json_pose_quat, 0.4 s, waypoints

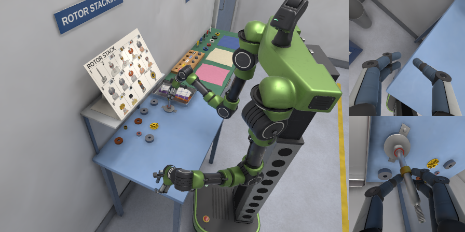R 494 -411 117, 40 31 -86, -25 94 23, 12, tips 0 -17 145, 12 17 147, -12 8 144. L 464 262 107, 47 0 -88, 23 -97 12, 24, tips 0 21 146, 12 -20 147, -12 -20 146. Base. Camera 351 830 1153, 6 -71 -70, -99 -10 2
{"right": {"position": [0.494, -0.411, 0.117], "rotation": [0.223, -0.097, 0.960, 0.140], "gripper": 0.012, "thumb": [0.000, -0.017, 0.145], "index": [0.012, 0.017, 0.147], "middle": [-0.012, 0.008, 0.144]}, "left": {"position": [0.464, 0.262, 0.107], "rotation": [0.030, 0.962, 0.127, 0.239], "gripper": 0.024, "thumb": [0.000, 0.021, 0.146], "index": [0.012, -0.020, 0.147], "middle": [-0.012, -0.020, 0.146]}, "base": [0.000, 0.000, 0.000]}

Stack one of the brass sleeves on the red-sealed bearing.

{"right": {"position": [0.494, -0.411, 0.087], "rotation": [0.225, -0.099, 0.960, 0.137], "gripper": 0.000, "thumb": [0.000, -0.007, 0.142], "index": [0.012, 0.002, 0.141]}, "left": {"position": [0.465, 0.262, 0.107], "rotation": [0.031, 0.963, 0.123, 0.240], "thumb": [0.000, 0.020, 0.146], "middle": [-0.012, -0.019, 0.146]}}
